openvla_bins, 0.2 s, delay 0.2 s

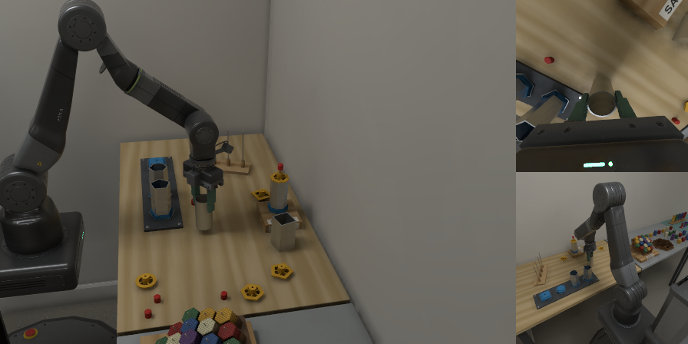R -150 87 1386, -3 87 50, 75 35 -56, 47. Base. Camera 1672, 4 -86 -50

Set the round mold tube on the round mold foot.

114 94 134 128 128 128 85 128 128 128
